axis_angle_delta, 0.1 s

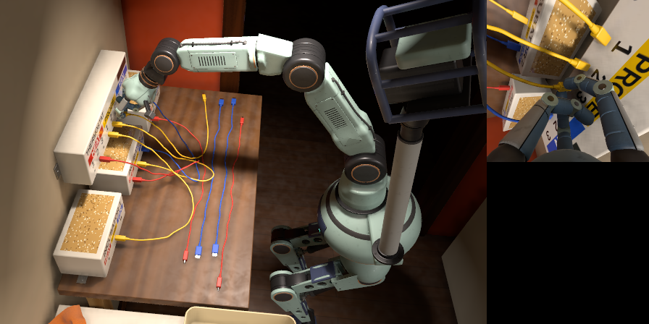R 677 -47 201, 57 0 -82, 82 -2 57, 19, tips 0 28 101, 11 -6 139, -11 -5 139. Base. Camera 346 938 1129, -2 -67 -74, -100 -5 7

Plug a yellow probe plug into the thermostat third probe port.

position: 0.1 0.0 -0.3; rotation: 0.00 -0.99 -0.13 0.2; gripper: 1.9; thumb: 0.0 0.0 0.0; index: -2.4 0.5 -1.1; middle: 2.2 0.4 -1.1
